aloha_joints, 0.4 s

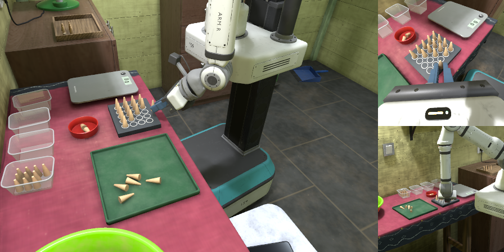R joints -47 50 131 -79 49 1, 406 125 47, 44 -62 -65, -82 -58 0, 11. Torso joints 486. Base. Camera 715 721 506, -46 -64 -62, -83 56 4
[-0.813, 0.873, 2.287, -1.387, 0.856, 0.023, 0.10, 0.486, 0.000, 0.000, 0.000]

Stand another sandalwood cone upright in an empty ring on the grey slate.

[-0.770, 0.884, 2.287, -1.435, 0.852, 0.026, 0.08, 0.486, 0.000, 0.000, 0.000]
